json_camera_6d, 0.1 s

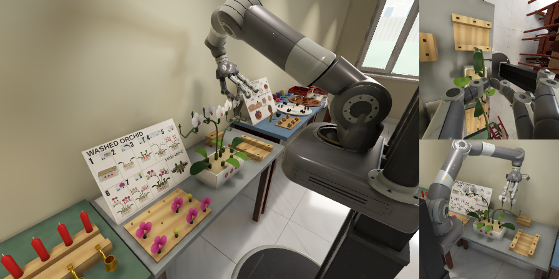R 127 -214 1010, 36 90 25, 70 -8 -71, 0, tips 0 -11 175, 30 108 171, 0 10 178, -30 95 176. Base. Camera 642, 3 -88 -48
{"arm": {"position": [0.127, -0.214, 1.010], "rotation": [0.616, -0.433, 0.658, 0.700, -0.081, -0.709], "gripper": 0.000, "thumb": [0.000, -0.011, 0.175], "index": [0.030, 0.108, 0.171], "middle": [0.000, 0.010, 0.178], "ring": [-0.030, 0.095, 0.176]}, "base": [0.000, 0.000, 0.000]}

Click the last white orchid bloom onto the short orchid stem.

{"arm": {"position": [0.126, -0.210, 1.009], "rotation": [0.617, -0.425, 0.663, 0.705, -0.076, -0.705], "gripper": 0.000, "thumb": [0.000, 0.008, 0.165], "index": [0.030, 0.108, 0.170], "middle": [0.000, -0.022, 0.161], "ring": [-0.030, 0.094, 0.176]}, "base": [0.000, 0.000, 0.000]}
